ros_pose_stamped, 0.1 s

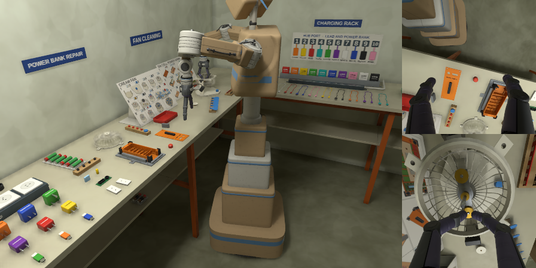R 390 -571 973, 0 0 -100, -93 36 0, 7, tips 0 -11 143, 0 12 144. L 315 277 1049, 1 0 -100, 0 100 0, 126, tips 0 75 146, 0 -74 147. Base. Camera -13 1544 1587, 18 -87 -46, -98 -19 -4
right_pose: {position: {x: 0.3903, y: -0.5710, z: 0.9731}, orientation: {x: -0.567, y: 0.824, z: 0.000, w: 0.000}}
right_gripper: {position: 0.0067}
right_thumb: {thumb_x: 0.0000, thumb_y: -0.0115, thumb_z: 0.1426}
right_index: {index_x: 0.0000, index_y: 0.0119, index_z: 0.1440}
left_pose: {position: {x: 0.3149, y: 0.2767, z: 1.0495}, orientation: {x: 0.001, y: 1.000, z: -0.001, w: 0.003}}
left_gripper: {position: 0.1261}
left_thumb: {thumb_x: 0.0000, thumb_y: 0.0746, thumb_z: 0.1460}
left_index: {index_x: 0.0000, index_y: -0.0740, index_z: 0.1466}
base: {forward: 0.0000, left: 0.0000, turn_left: 0.000}

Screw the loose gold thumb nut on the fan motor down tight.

right_pose: {position: {x: 0.3906, y: -0.5707, z: 0.9689}, orientation: {x: -0.560, y: 0.828, z: 0.000, w: 0.000}}
right_gripper: {position: 0.0000}
right_thumb: {thumb_x: 0.0000, thumb_y: -0.0195, thumb_z: 0.1446}
right_index: {index_x: 0.0000, index_y: 0.0169, index_z: 0.1450}
left_pose: {position: {x: 0.3145, y: 0.2774, z: 1.0492}, orientation: {x: 0.001, y: 1.000, z: -0.002, w: 0.003}}
